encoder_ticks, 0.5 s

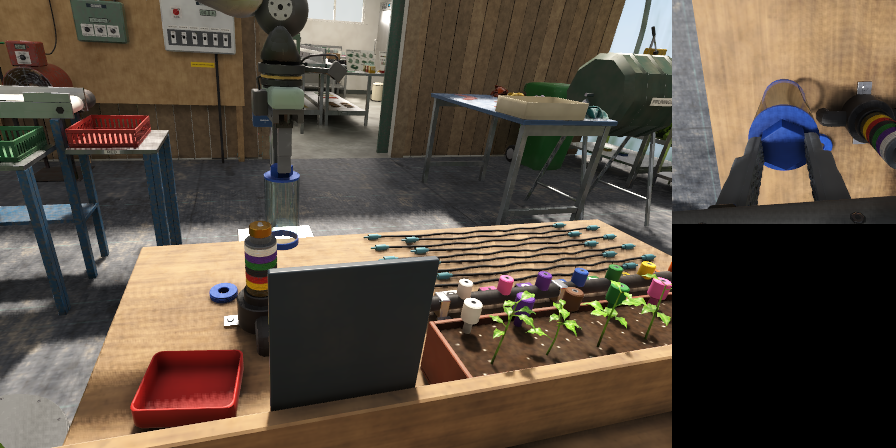R joints 9 53 1 55 -1 72 -12, 713 -108 211, 0 0 -100, 6 -100 0, 31. Torso joints 523. Camera 638 -741 397, 24 87 -42, 97 -24 6
2154,2655,2055,2671,2039,2864,1911,31,523

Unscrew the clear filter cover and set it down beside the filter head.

2125,2696,2007,2704,2082,2793,2146,0,523
